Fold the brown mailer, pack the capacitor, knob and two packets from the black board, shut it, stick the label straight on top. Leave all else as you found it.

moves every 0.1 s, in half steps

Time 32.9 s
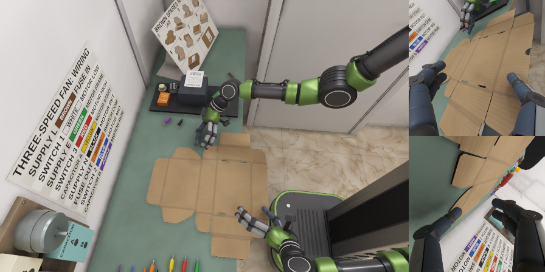C559 R487700360462542417548433444052t500465646i512534646m488534646e596640372 L530696293446537575575562523107t500563645i512438647m488438647e632647253

hold
R502500500
Li500496501m500496501
Li500490498m500490498
Li500487497m500487497
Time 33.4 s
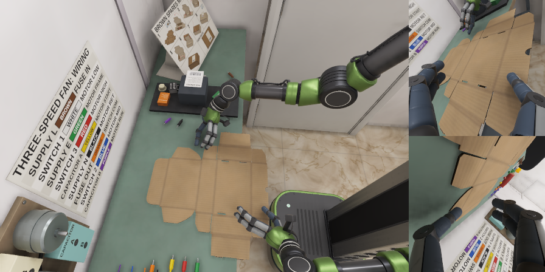C559 R487700360462543418548433443052t500465646i512534646m488534646e596640372 L530696293446537575575562523111t500563645i512434647m488434647e632647253

Li500486496m500486496
hold
Li500491497m500491497
Li500492497m500492497
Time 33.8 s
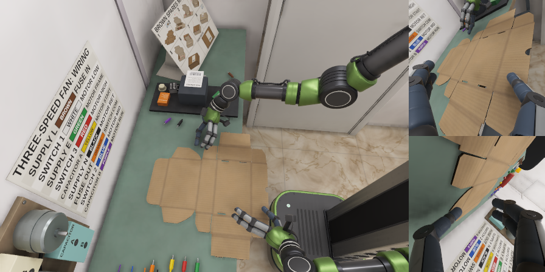C559 R487700360462543418548433443052t500465646i512534646m488534646e596640372 L530696293446537575575562523125t500563645i512421643m488421643e632647253

Li500492496m500492496
Li500493497m500493497
Li500495497m500495497
hold
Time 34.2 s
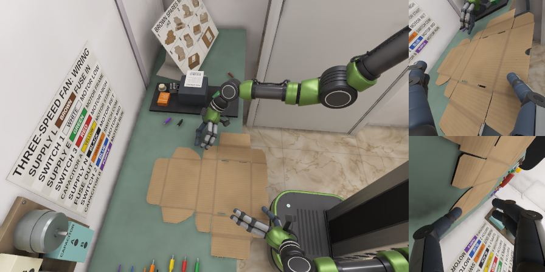C559 R487700360462543418548433443052t500465646i512534646m488534646e596640372 L530696293446537575575562523126t500563645i512411639m488411639e632647253

hold
R502506498 L502518500i500499500m500499500
R501512494 L502538500
R500516482 L502548500
R498514466 L502544500
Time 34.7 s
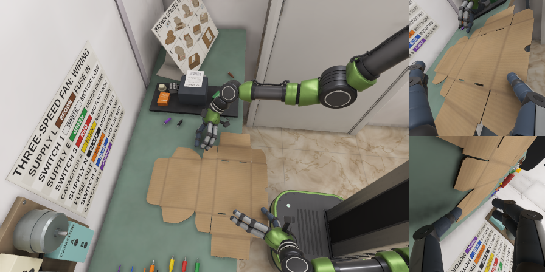C559 R487702359462543418548433443052t500465646i512534646m488534646e596640372 L530700293446537575575562523126t500563645i512410639m488410639e631647253

R497510440 L502530498
R494502422498498502500 Lt500501500
R498488420493492507500 Lt500502501
R504476431485486512500 L502498500
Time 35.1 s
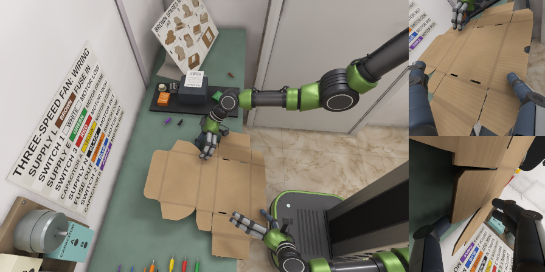C559 R486703349463541417549433445052t500465646i512534646m488534646e596640369 L530704293446537575575562524126t500563646i512410639m488410639e630647253

R509470457482482516500 L500474500500500498500t500502501
R509470479482482516500 L492450501501500496500t500501500
R507478493487486512500 L460448499510498487500t500500499
L423464496521494475500t500499499
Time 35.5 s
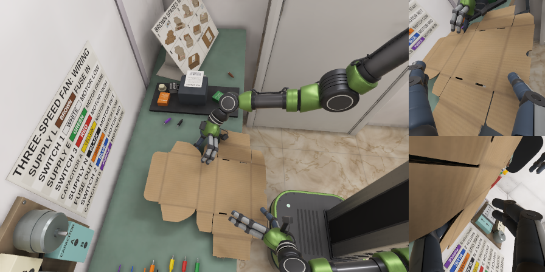C559 R487698343468531410559433456052t500465646i512534646m488534646e595640369 L528699293446537576576560525126t500565646i512410639m488410639e628647253

R504494500 L390488494528492466500t500499499
L374506492533490460500t500499500
L370516492535490457500
L374524492533490458500
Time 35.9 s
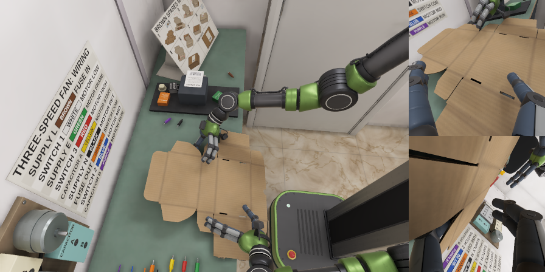C559 R487698343470529409561433458052t500465646i512534646m488534646e595640369 L509699292450535579585538537126t500564645i512410639m488410639e604647250

L401536494526490467500
R504496501 L431548495517492478500
R510488501498494502500 L465554496508496487500
R518476502499488504500 L486550498503498494500
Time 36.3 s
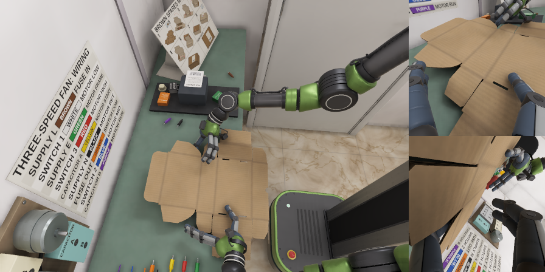C559 R488698343470529409561433458054t500463646i512534646m488534646e595640369 L495705291452531582588519544126t500566645i512410639m488410639e580640247

R531458502497480506500t500502499 L498540500t500496501
R539448503495474507500 L502534500t500492502
R531456502497478506500t500504499 Lt500489502
Rt500505499 Lt500487503
